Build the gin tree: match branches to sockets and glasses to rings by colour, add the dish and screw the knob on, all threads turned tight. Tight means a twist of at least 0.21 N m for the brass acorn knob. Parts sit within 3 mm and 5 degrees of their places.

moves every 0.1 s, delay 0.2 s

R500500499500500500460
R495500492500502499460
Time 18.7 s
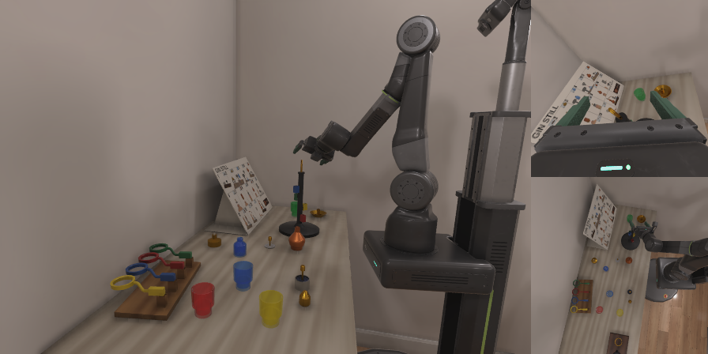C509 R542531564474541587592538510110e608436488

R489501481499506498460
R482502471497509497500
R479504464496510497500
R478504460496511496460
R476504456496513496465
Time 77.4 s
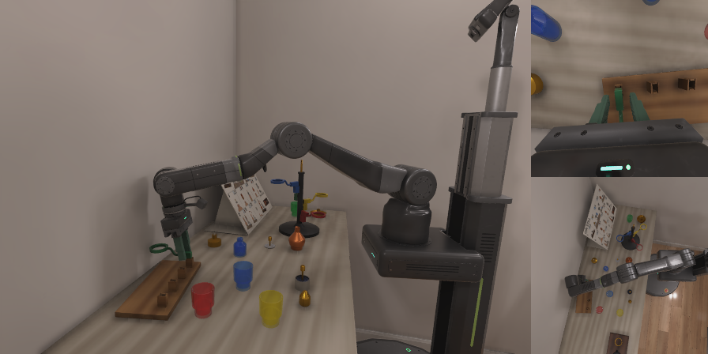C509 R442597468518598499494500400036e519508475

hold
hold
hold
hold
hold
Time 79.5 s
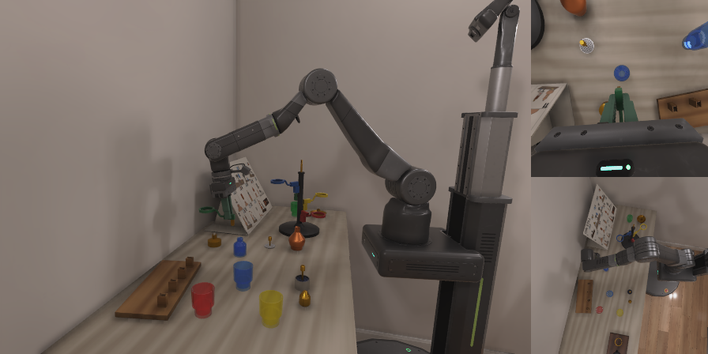C509 R472577505516599496481499402012e539470494

R528490542501505500500
R527490543500506500500
R526489543500507500500
R525488544500508500500
R522487545501509500500
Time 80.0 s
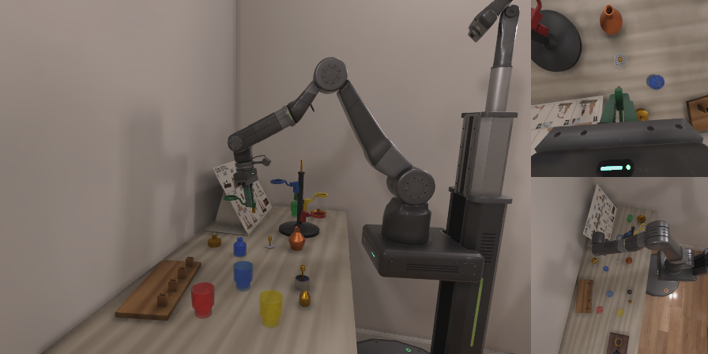C509 R489572528515599494470499405012e550460506

R518486545501511500500
R514484546500512500500
R514484546500514500500
R518484544501516500500
R525484540501518500500
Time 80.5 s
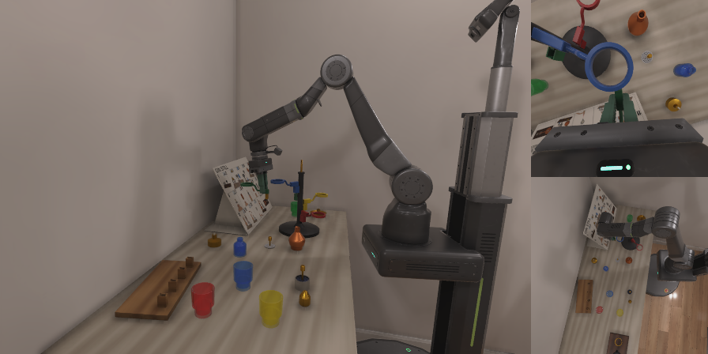C509 R500564553514599491451499413012e558455518

R534487531501519501500
R542492522501519500500
R546496513501517500500
R544499505501515500500
R534503497500511500500
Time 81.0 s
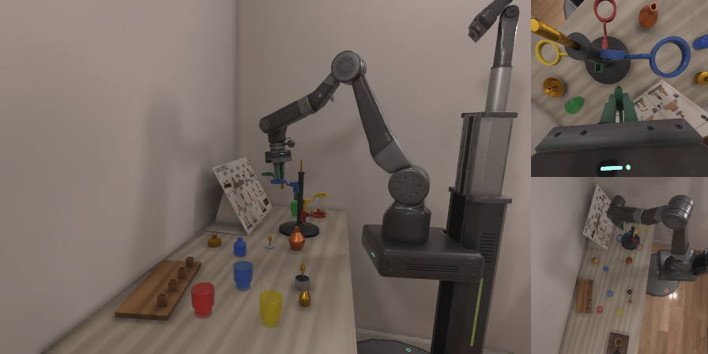C509 R515558570510599489427500432012e570450526

R523506493500506500500
R512505494
hold
hold
hold
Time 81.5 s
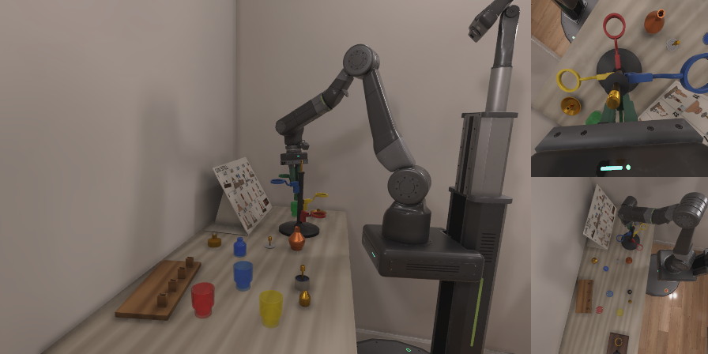C509 R531560569508599488416500446012e579446525

hold
hold
hold
R500499498
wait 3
R502504498
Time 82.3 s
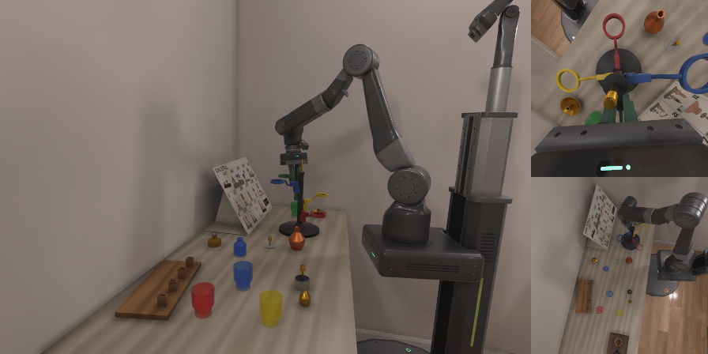C509 R531560568508599488416500446012e579446524

R502509498501499500500
R501513498
R501514499
R501513499
R501511498
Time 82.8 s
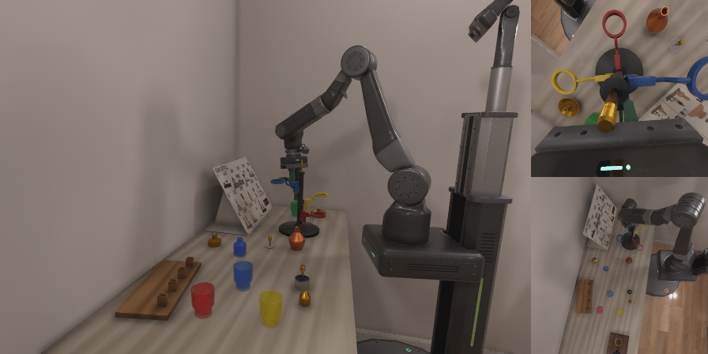C509 R531565568508599489417501445012e577446525

R501505498
hold
hold
R501501498499500500518
hold
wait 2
